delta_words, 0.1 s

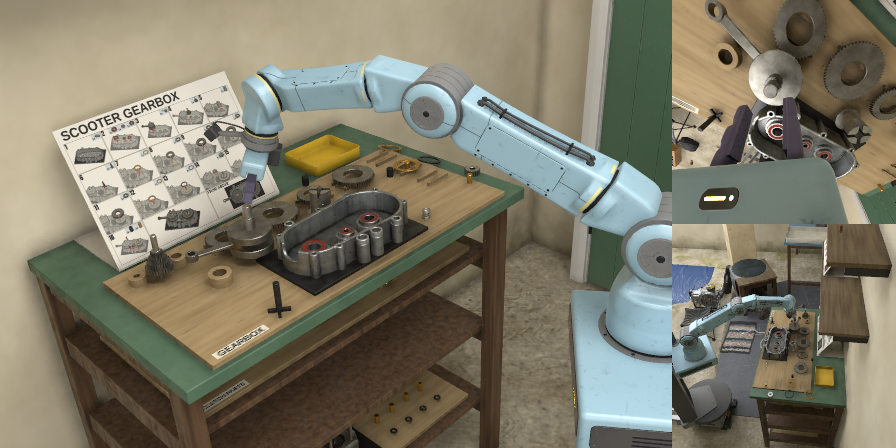R -214 687 1363, -28 96 2, 4 0 100, 38. Camera 847, -4 50 87, 100 8 0

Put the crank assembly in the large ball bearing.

R left 4 down 12 away 2 tipaway 0
